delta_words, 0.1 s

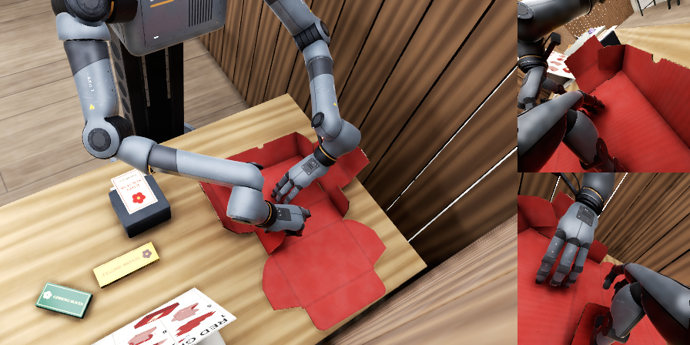R 221 1009 463, 17 99 2, 98 -17 14, 30, tips 17 14 108, 27 78 109, 6 44 75, -13 40 67. L 250 1039 603, -2 100 -3, 80 3 60, 96, tips 17 13 121, 29 -106 123, 6 -107 124, -18 -107 121. Base. Camera 1055, 12 84 52, 99 -14 0

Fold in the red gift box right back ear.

R left 30 up 9 near 19 tipaway 0 close 1t500501500i500500500m500500499r500500500 L right 1 down 20 away 3 tipaway 2 close 8t498495501i500500500m500507503r500500500 B500500500
